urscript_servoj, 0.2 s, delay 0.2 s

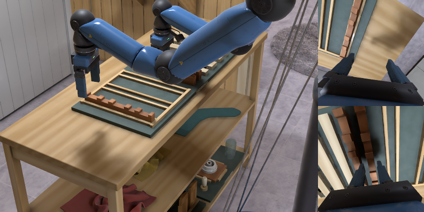R joints 16 15 91 0 -106 -2, 508 -336 77, 0 -1 -100, 24 97 0, 36. L joints -15 40 69 0 -109 15, 634 70 177, 0 0 -100, 0 100 0, 94. Torso joints 745. Base. Camera -2 1337 999, 25 -80 -54, -96 -30 -1
servoj([0.2720, 0.2582, 1.5925, -0.0046, -1.8489, -0.0335]) # right
rq_move(157) # right
servoj([-0.2580, 0.6932, 1.2042, -0.0005, -1.8977, 0.2577]) # left
rq_move(0) # left
set_torso([0.745])
set_base([0.000, 0.000, 0.0000])

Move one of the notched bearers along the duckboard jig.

servoj([0.2732, 0.2561, 1.5826, -0.0023, -1.8369, -0.0349]) # right
set_base([0.000, 0.000, 0.0005])
